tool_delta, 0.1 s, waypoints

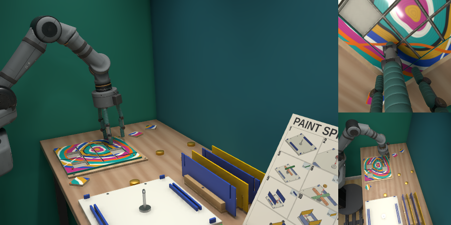R -252 486 1408, 8 100 4, -89 9 -45, 68. Base. Camera 522, -1 27 96, 100 5 0

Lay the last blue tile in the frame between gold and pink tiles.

R500499493500499500500 B500500500
